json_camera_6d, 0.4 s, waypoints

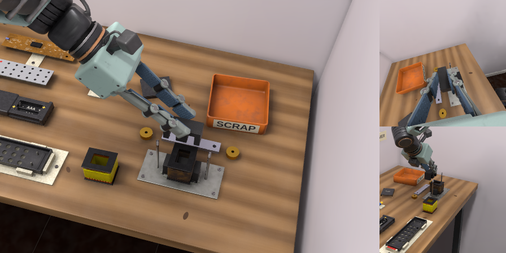R -17 -13 771, 69 58 44, -24 76 -61, 26. Camera 727, 6 -61 -79
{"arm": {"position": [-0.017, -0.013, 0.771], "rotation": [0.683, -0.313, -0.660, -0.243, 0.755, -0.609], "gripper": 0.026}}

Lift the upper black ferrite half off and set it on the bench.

{"arm": {"position": [-0.021, -0.067, 0.838], "rotation": [0.681, -0.314, -0.661, -0.240, 0.758, -0.607], "gripper": 0.009}}
